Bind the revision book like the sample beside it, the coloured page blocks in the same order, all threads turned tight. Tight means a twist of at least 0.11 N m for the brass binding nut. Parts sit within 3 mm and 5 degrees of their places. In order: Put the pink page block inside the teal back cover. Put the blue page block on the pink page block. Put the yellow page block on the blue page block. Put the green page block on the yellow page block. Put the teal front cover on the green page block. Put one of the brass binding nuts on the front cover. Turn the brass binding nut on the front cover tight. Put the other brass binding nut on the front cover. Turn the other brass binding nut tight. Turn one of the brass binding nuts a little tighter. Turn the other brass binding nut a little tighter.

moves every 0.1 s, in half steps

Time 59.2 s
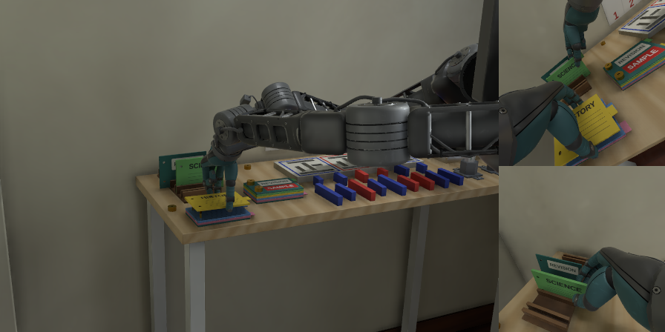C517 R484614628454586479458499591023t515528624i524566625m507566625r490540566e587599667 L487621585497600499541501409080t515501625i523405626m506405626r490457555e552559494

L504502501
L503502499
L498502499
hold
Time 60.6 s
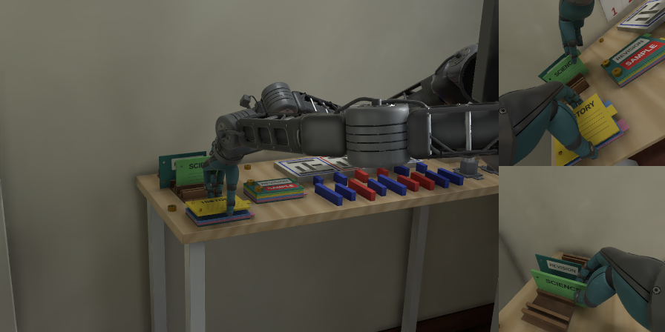C517 R484614628454586479458499591008t515535624i524557625m507558625r490540566e587599667 L487624585496600498541500409081t514501625i524405626m506405626r490457555e552560494

R499500502t500503500i500495500m500496500 L501502498
Rt500504500i500495500m500496500 L501502498
Rt500499500i500499499m500495500 L502504501
Rt500502499i499498499m499500500
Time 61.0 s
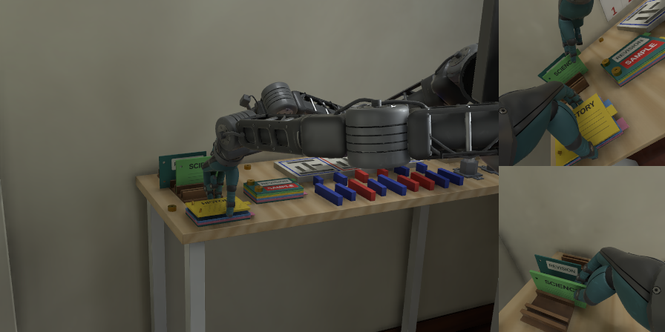C517 R484614629454586479458499591003t515536625i524553626m507554625r490540566e587598667 L487625585496600498541500409081t514501625i524405626m506405626r490457555e552560494

Rt500507498i499496499m500499499r500500499 L499508502
Rt501512496i499495498m500498498r500500497 L498512499
Rt501512497i499493498m500496498
Rt501512496r500500497
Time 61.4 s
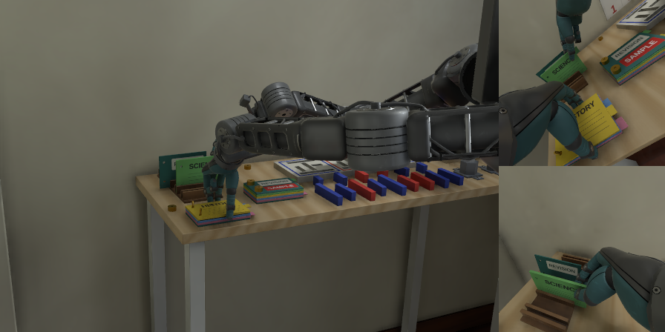C517 R484614629454586479458499591001t515537624i524553626m507554625r490540563e587599667 L487626585496600498541500409081t514501625i524405626m506405626r490457555e553561494

Rm499496498r500500497
Ri498493497
R500496500r500500497 Lt500493501i500503501m500505500
R500476500 Lt500498500i500501500m500502500
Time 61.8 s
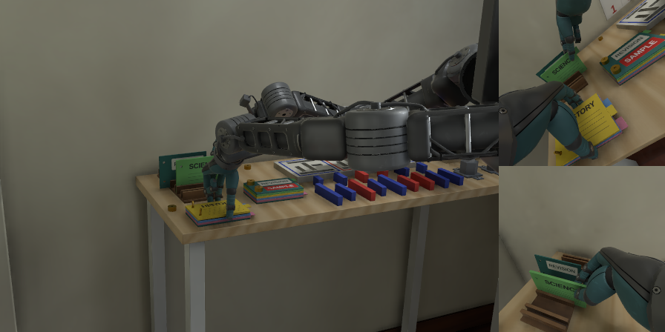C517 R484614629454586479458499591001t515537624i524553626m506553625r490541560e587598667 L487626585496600498541500409081t514501625i524405626m506405626r490457555e553561494

R500450500r500501497e484480503 Lt500501500i500499500m500499500
R500426500 Lt500503500i500497500m500497500e500494500
R500410500 L500496500t500504500i500496500m500495500
R500398500r500501499 L500476500t501508499i500494500m500490500r500502504
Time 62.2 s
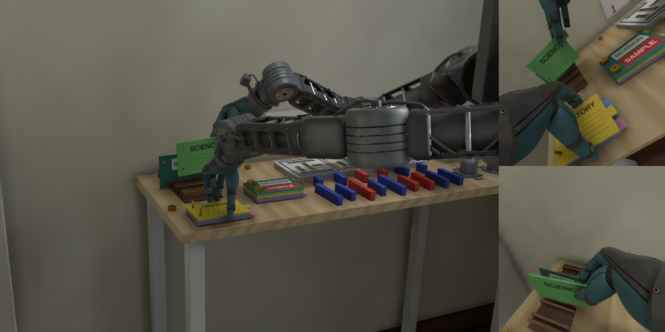C517 R484599629454586479458499591001t515538624i524552626m506554625r490541557e583594667 L487626585496600498541500409088t514505625i524401626m506402626r490457555e552560494

R501396498 L500456500502500501500i500494499r500503506
R500406494496500499500 L499444497509502505500i500496499r500503507
R499426489490500497500e470468488 L497446495516504509500r500501506
R502462475480500496500 L496446492524506512500t500501500i500499500r500500504
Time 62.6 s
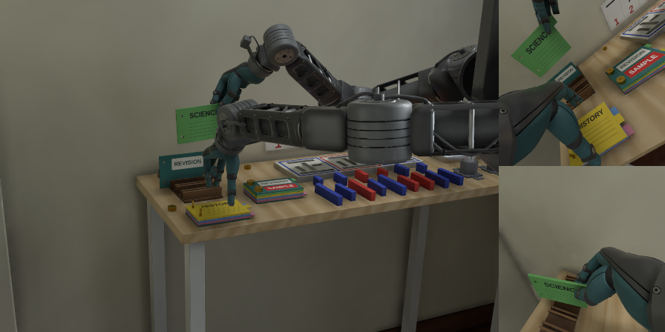C517 R483579627455586477458503591001t515538624i524552626m506554625r490542556e575586664 L487616585492600504539507408096t515511623i524395625m506394626r490460563e552557489

R505494466471502493500 L496444492531506516500i500499500e507504439
R505514459467502492500 L495446490532506517500r500500501e508512442
R503516457464502493500 L495446490532508517500r500500501e511518447
R503518457463502492500 L496448492532508517500
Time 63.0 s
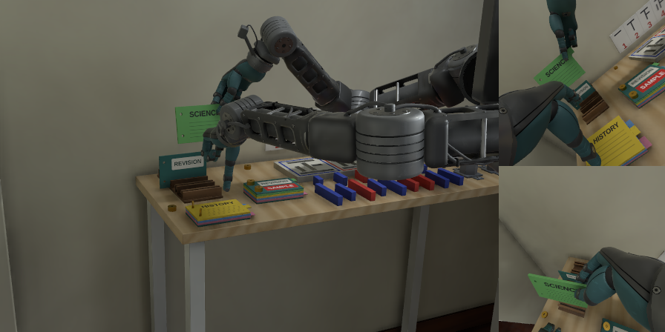C517 R484580618459581457460526588001t515538624i524552626m506554625r490542556e573590659 L485603583481594527532532411096t515512623i524395624m506394626r490460566e554559477

R503518457463502492500 L496446494534508517500
R503520457464500493500 L496448494534508517500
R503520457464500493500 L494448492532508517500
R503518457464502493500 L494448492532508517500
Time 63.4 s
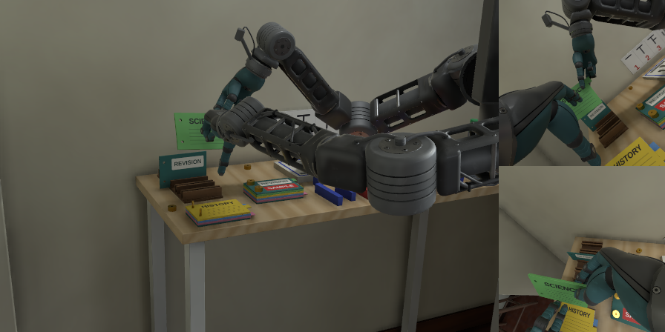C517 R485584608463568437463551578001t515538624i524552626m506554625r490542556e573596653 L484591583472581551521557421096t515511623i524395624m506394626r490460566e557569470

R503518459466502493500 L494452494532506517500
R504514468473502493500 L495462496525504512500
R503510478482502496500 L498474499516504509500
R501504490492500499500 L498488499509502505500
